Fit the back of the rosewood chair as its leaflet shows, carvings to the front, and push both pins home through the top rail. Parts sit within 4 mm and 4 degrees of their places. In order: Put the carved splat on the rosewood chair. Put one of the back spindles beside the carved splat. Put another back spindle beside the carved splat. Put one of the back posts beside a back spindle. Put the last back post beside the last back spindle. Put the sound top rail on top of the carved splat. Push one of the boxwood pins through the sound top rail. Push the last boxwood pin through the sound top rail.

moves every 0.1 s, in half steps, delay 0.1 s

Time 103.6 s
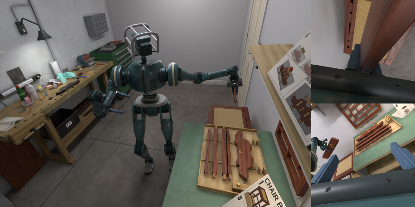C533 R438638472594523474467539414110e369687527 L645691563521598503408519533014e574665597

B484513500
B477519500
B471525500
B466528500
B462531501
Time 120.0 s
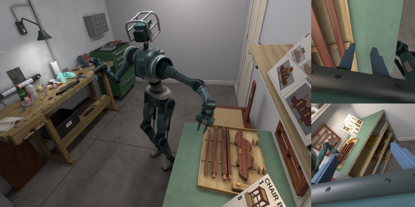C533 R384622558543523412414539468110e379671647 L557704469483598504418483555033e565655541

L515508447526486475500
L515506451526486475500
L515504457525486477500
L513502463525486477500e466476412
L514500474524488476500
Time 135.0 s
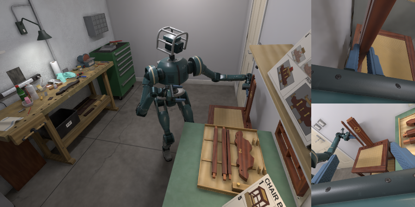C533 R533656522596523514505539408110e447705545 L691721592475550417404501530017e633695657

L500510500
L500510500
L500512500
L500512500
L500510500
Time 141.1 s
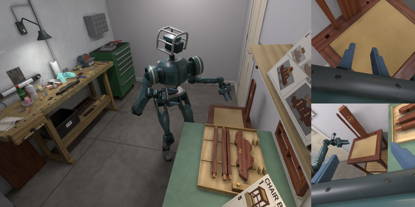C533 R520665522592536513499536407110e436703550 L655736607531575442406514469033e577706681

R405560492487502531460e439484543
R404558490489504532460e442482543
R400558489489504532460e446482545
R399556487489504532460e440470550
R397554486489504532460e434456553
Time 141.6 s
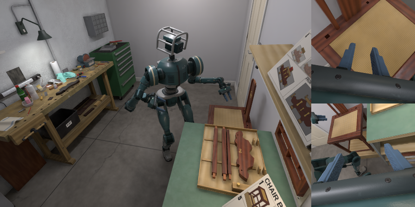C533 R494681520579561505487524404082e420699562 L655736607531575442406514469033e577706681

R396550487490504534460e434448553
R393548487490504534463e449454547
R394544489491504535500e457458545
R394540489491504535500e463456542
R400536492494504532500e470462538
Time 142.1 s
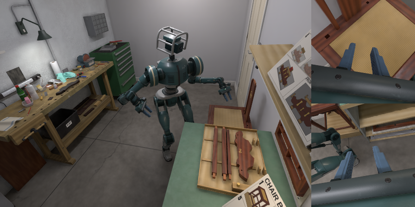C533 R466694516558582496479510403037e405688577 L655736607531575442406514469033e577706681

R421528494496502525500e483476526
R445518496498502518500e488482516
R470510497500502511500e491488508
Re496494501
hold
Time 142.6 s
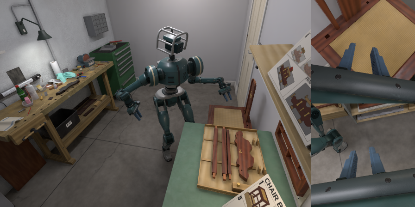C533 R448701515540591492475502403027e400682583 L655736607531575442406514469033e577706681

hold
hold
B500500504
B500500510
B500500518
B500500525
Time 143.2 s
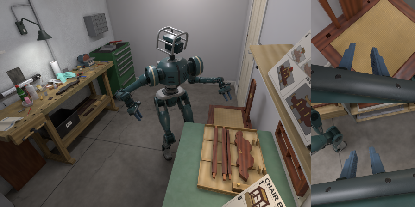C533 R449701514539592493477502403027e401681581 L655736609532575442407514467033e576706681

B500500532
B500500538
B500500544
B500500550
B500500557
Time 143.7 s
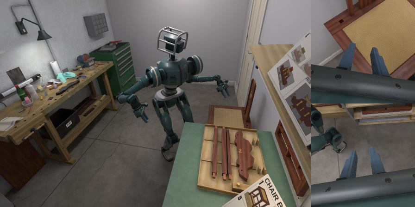C533 R464701506540592498489502401027e407681567 L655736626539575447411514456033e568706688

B500500562
B500500567
B500500571
B501500575
B501500578
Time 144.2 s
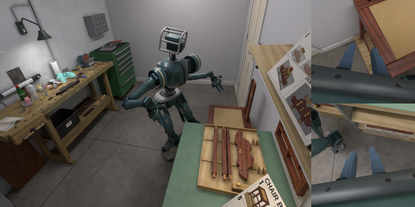C533 R493701496539592507513502401027e424681541 L651736658550575457424514436033e551706698

B500499580
B500500582
B500500584
B500500584
B500500584
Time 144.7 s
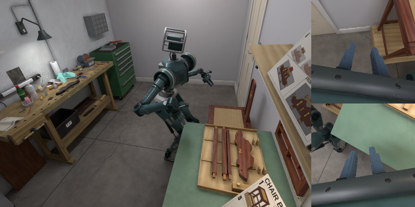C533 R533701493535592519542502409027e453681516 L634736696561575474447514416033e527706703

B500500584
B500500582
B500500580
B500500578
B500499575
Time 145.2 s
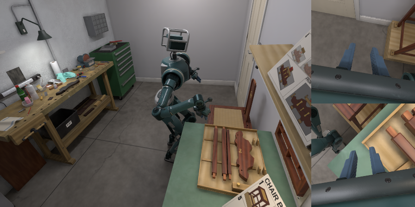C533 R572701504528592529568502427027e489681500 L606736727566575494476514404033e502706701

B501499570
B501500566
B500500561
B500500557
B500500551
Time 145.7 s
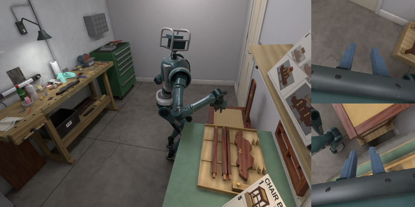C533 R602701521519592535585502447027e522681496 L576736746565575512501514401033e482706694

B500500545
B500500538
B500500532
B500500525
B500500518
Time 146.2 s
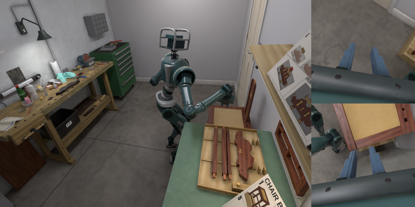C533 R617701536513592538592502462027e543681498 L555736753562575522518514403033e471706687

B500500510
hold
hold
R494502479496500502500
R488506455489500504500e485486492
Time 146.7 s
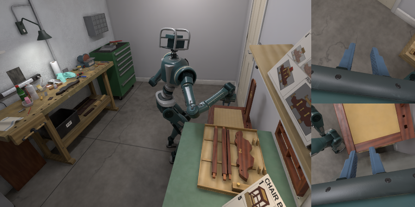C533 R620701539512592538594502465027e547681499 L551736754561575524521514403033e469706685

R481510428479502506500e473464485
R478512407472502508500e469460484
R475512398471500509500e477472490
R473510394470500511500e477472490
R474510393468498509500e480474493
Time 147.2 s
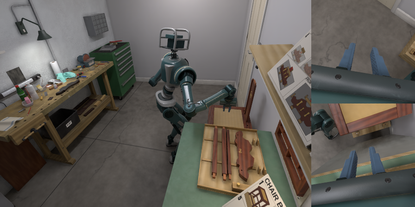C533 R615703519507598520593501464027e541675496 L551736754561575524521514403033e469706685

R474508393467498511500e483482495
R473508391467498511500e486488498
R472508393467496511500e487496499
R472506393467496511500e489498501
R472504393467496511500
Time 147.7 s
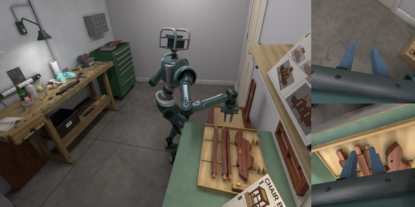C533 R608705490498600491594499466027e536671495 L551736754561575524521514403033e469706685

R470502394467496511500
R470502394468498512500
R470500394468498512500e493502502
R470500394467498511500e493504502
R469498399467500511500e493504502
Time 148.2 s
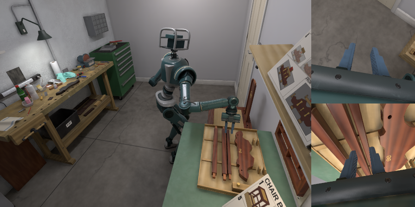C533 R600706462488592463595500469027e533669495 L551736754561575524521514403033e469706685

R468496406470500511500e497510503
R475496428478500507500e497510503
R484498451485500505500
R493500475490500502500
R498500493
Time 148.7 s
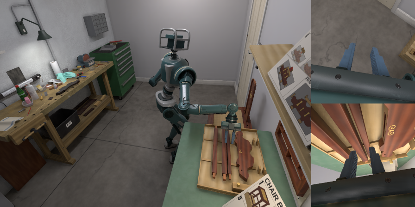C533 R593705440481580443595500469027e532670496 L551736754561575524521514403033e469706685

hold
R500500500
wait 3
R502502501
hold
hold
